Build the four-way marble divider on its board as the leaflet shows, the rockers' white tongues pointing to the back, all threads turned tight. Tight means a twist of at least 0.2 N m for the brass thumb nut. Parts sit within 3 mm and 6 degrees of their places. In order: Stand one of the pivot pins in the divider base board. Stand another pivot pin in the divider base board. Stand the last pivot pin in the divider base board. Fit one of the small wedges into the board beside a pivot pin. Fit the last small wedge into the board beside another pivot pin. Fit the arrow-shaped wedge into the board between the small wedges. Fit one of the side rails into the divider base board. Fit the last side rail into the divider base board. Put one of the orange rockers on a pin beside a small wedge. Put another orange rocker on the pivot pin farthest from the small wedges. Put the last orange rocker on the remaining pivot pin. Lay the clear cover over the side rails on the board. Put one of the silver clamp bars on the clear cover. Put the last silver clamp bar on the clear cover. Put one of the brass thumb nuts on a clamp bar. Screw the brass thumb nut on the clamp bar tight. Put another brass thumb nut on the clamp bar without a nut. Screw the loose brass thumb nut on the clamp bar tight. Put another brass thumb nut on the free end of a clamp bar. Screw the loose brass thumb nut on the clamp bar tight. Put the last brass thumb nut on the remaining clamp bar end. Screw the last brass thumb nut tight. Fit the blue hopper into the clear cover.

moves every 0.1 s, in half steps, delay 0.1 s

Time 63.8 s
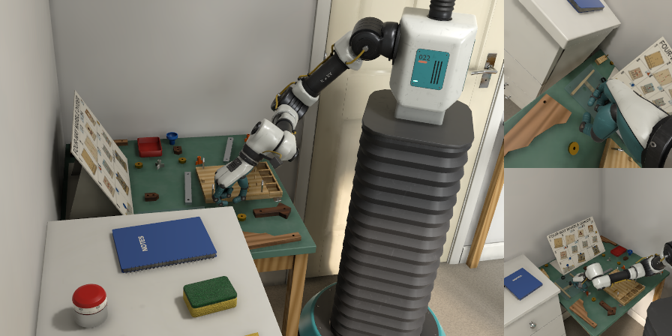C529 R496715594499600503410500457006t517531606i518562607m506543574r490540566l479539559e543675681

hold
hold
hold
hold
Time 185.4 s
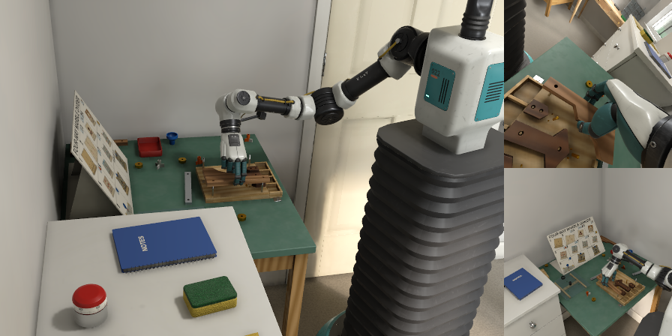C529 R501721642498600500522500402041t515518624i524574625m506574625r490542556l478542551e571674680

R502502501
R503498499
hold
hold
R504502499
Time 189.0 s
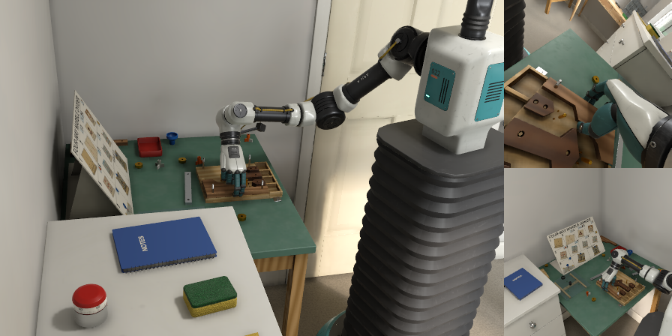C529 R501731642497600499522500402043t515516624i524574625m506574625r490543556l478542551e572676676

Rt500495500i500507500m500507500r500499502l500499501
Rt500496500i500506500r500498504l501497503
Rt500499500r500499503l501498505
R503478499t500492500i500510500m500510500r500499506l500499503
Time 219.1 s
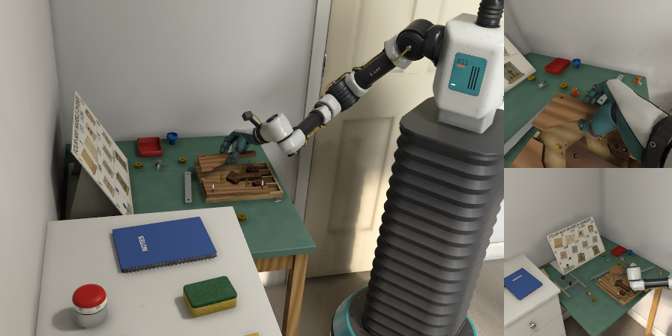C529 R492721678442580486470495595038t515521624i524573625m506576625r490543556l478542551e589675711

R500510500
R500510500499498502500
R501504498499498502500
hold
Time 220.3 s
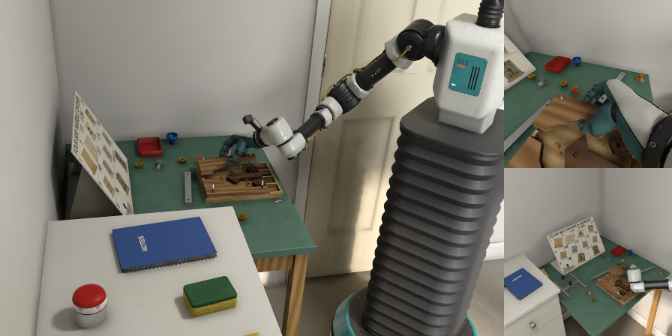C529 R492724678441580485469495595038t515521624i524572625m506576625r490543556l478542551e591676710

R503504499
R503502499
hold
hold
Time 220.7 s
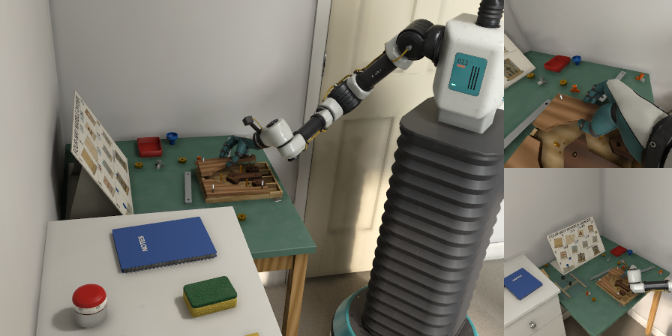C529 R492726678441580485469495595038t515521624i524572625m506576625r490543556l478542551e591677710

hold
R500500500501500496500
R500506500502500494500
R499510497502500492500
R501510498501500492500
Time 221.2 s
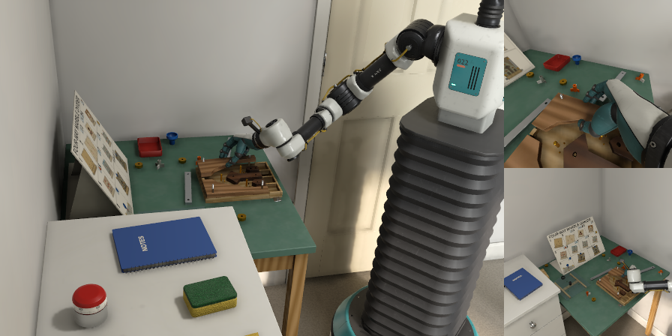C529 R492726678443581485469495595038t515521624i524572625m506576625r490543556l478542551e591677709

R499508497501500492500
R498508499502500492500t501519496i499499500
R498510499502500492500
R498512499501500492500
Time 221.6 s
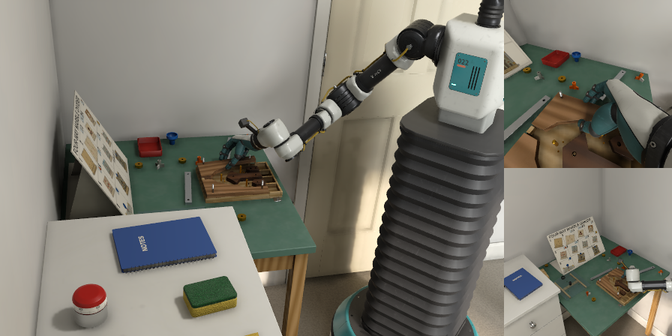C529 R492728678447584486469496595038t515521624i524572625m506576625r490543556l478542551e590678707

hold
hold
R500508500500500500500
R503504499499500502500
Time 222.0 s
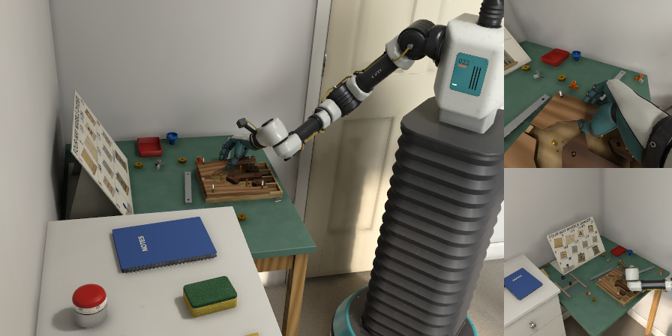C529 R492728678449585487469496595038t515521624i524573625m506576624r490543556l478542551e589678706

R503500499499500504500
R502496501498500506500
R502496501498500508500
R503494499497500510500
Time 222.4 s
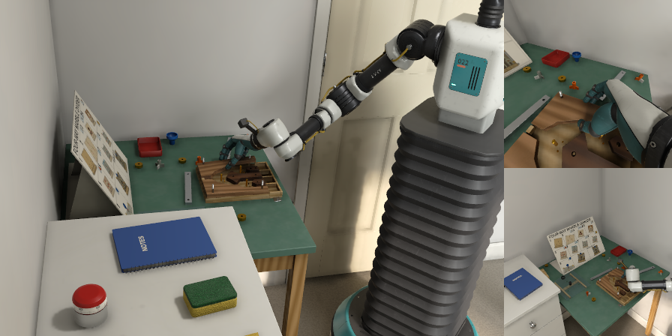C529 R492728678447584486468495595038t515521624i523572625m506576624r490543556l478542551e590678708

R503494499499500508500m501486496
R503494499500500506500
R501496498499500504500
hold
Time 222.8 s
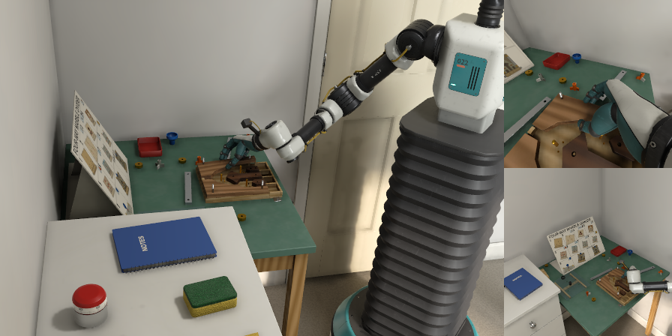C529 R492728678443581486469495595038t515521624i523572625m506576625r490543556l478542551e591678708

hold
Rt500515497m500489497
R500496500t500505499m500496499
Rt500499500i500501500m500501500
R501494498t500497500i500504500m500503500
R501492498t500496500i500506500m500505500
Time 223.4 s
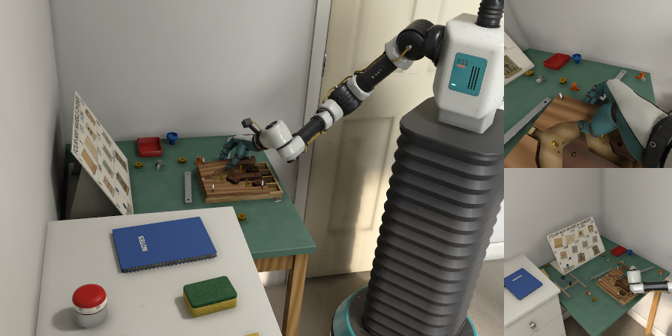C529 R492728678442580485469495595041t515519624i523572625m507577625r490543556l478542551e591678709

R503490499t500494500i500506500m500506500r500498504l500498504
R503484499i501504500m500503500r500499503l500499503
R503478499t500497500i501503500m500499500r500498507l501498506
R501468498t501500500r500499504l501500503
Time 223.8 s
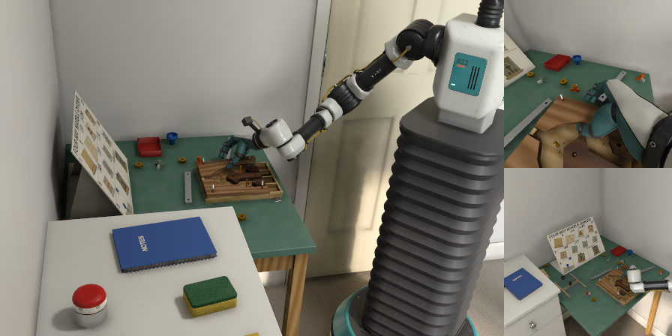C529 R492725678442580485469495595053t514513624i523579625m507582625r490541559l478540554e591677710

R503464499l500500503
R501472498r500500502l500500502
hold
Rr500500502
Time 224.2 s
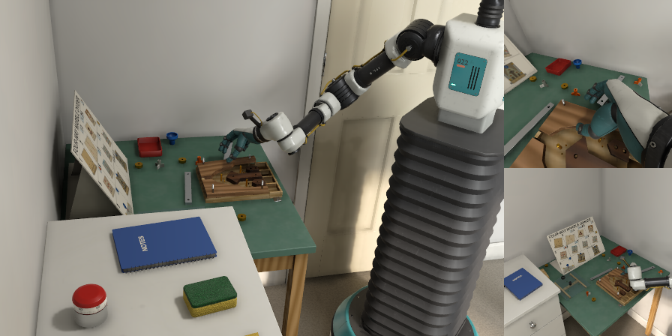C529 R492720678442580485469495595052t515513624i524580625m507580625r490540563l478540558e589674713

Rr500500502l500500501
hold
R506496502502500494500t500505500i500495500m500496500l501499501
R513496504505500485500
R521496507507500477500t500505500i500495500m500496500
R523498507506500475500t500504500i500496500m500496500
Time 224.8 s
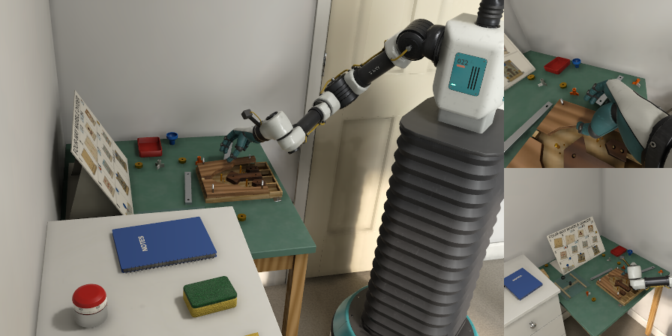C529 R493720679446583486469495595045t515517624i524577625m507577625r490540566l479539560e588673713

R522496509507500473500t500504500i500496500m500496500
R522496509507500473500t500504500i500496501m500496501
R522496509507500473500t500504500i500496501m500496501
R522498509507500473500t500504500i500495500m500495500
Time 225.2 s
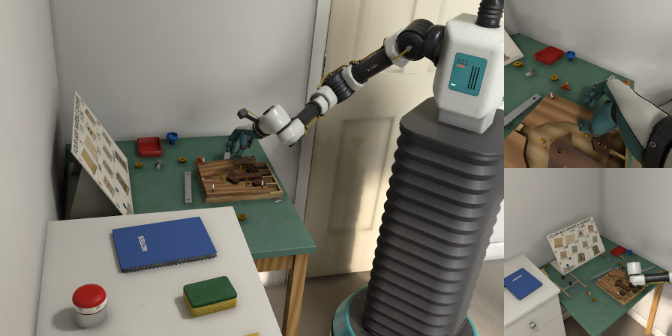C529 R498721681462592490468497595036t515521625i524572625m507573625r490540566l479539560e585669715

R520498509507500473500t499504500i500493500m500494500
R521498507507500471500t499505500i500493500m500494500
R521498507507500473500t500505500i500494500m500495500
R521498507508500475500t500505500i500493500m500494500
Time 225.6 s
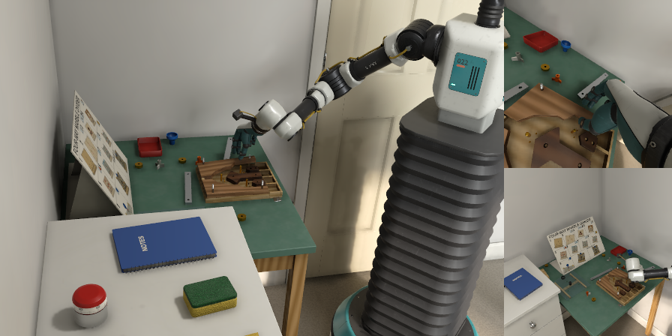C529 R503721683480598494467499595024t515526625i524564626m507566626r490540566l479539560e582666715

R517500506506500481500t500505500i500494500m500494500
R510506503t500505500m500494500
R504508501t500505500i500498499
R501508498t500501499i500499499m500499499
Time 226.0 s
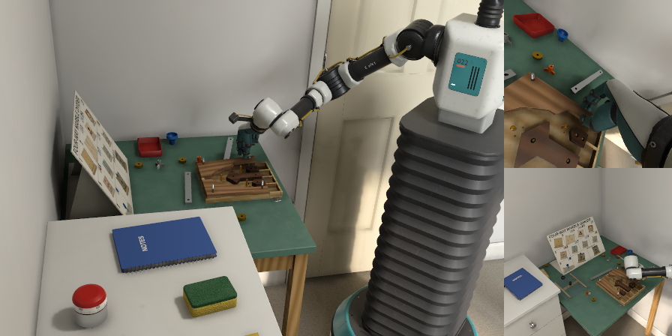C529 R506722685493600498467500594010t515532625i524557626m507559626r490540566l479539560e581666714

R501506498500500500500t500506498i499497499m500497499l500500499
R503506499t500501500i500501500m500499500l500501500
R502506501t501507498i499497499m500497499r500500499l500500499
R501504498t501514495i499493497m499493497r500500497l500500498
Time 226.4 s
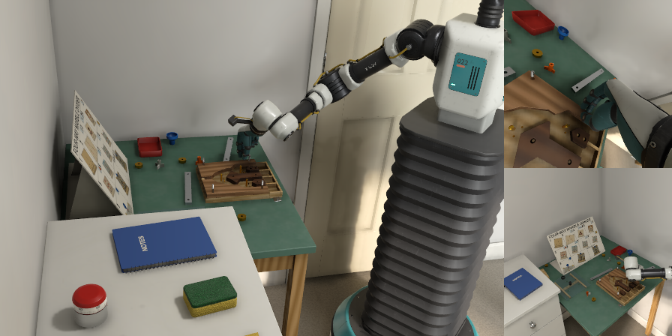C529 R506724685493600498467500594003t515537623i523555625m507556625r490540566l479539559e581668712

R501504498t502519492i498490496m499491495
R503504499t501513495i499494498m499494497r500500497l501500497
R503504499t501503499i499498499m500499499r500500497l501501497
R503504499t500495502i500502501m500503502r500500497
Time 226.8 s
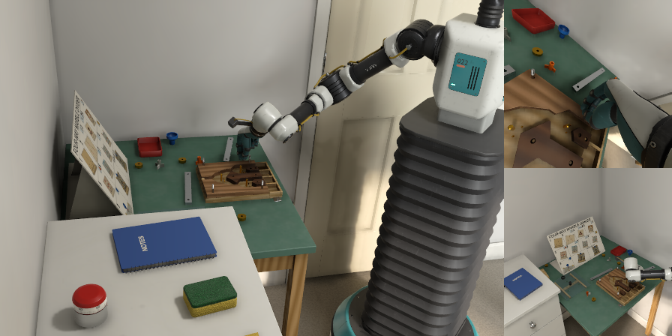C529 R506726685493600498467500594000t516545621i523553624m506551623r490540563l479539557e582669711

Rt499493503i501503501m501505502r499501504l500499503
R500500500i501503501m501504502r499501504l500499503
Rr500501504
Rr500500502l500500502
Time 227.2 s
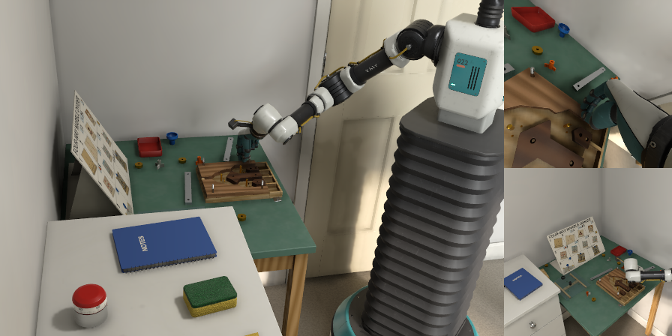C529 R506727685493600498467500594002t515539624i524555625m506555625r490540564l479539558e583670711

hold
R503490497t500494500i500506500m500506500
R502464492t500488500i500512500m500512500
R497438482500494500500
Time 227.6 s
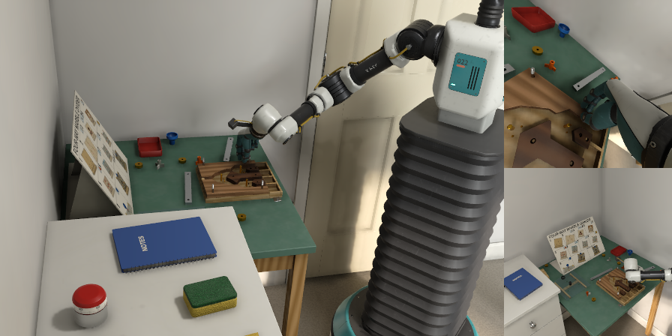C529 R506726684493600498467500594009t515535624i524559625m507559625r490540566l479539559e582670711

R489440444501474498500
R483462402501450496500
R478484373501436496500
R474492367503434499500
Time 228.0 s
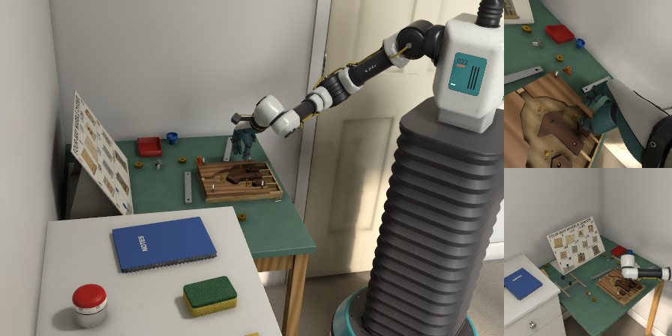C529 R504717671495600497447500585027t515526624i524568625m507568625r490540566l479539559e580670708

R474498367503434499500
R474498365503432499500
R476498368503434499500
R476498368502432501500
